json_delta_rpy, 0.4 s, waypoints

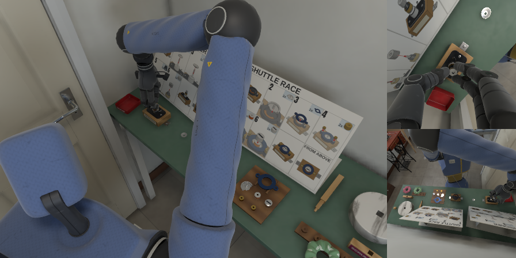R 661 222 86, 1 0 -100, -98 -18 -1, 5, tips 0 -15 176, 15 14 178, -15 11 177. Base. Camera -47 -351 930, 57 32 -76, 42 -90 -6

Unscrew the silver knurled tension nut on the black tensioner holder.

{"arm": {"position": {"x": -2.6, "y": 2.0, "z": 0.1}, "rotation": {"roll": 0.0, "pitch": 0.2, "yaw": 49.0}, "grip": 0.00, "thumb": {"thumb_x": 0.0, "thumb_y": 5.8, "thumb_z": -2.5}, "index": {"index_x": 0.0, "index_y": -5.3, "index_z": -1.4}, "middle": {"middle_x": 0.0, "middle_y": -3.5, "middle_z": -1.2}}, "base": {"forward": 0.0, "left": 0.1, "turn_left": 0.0}}
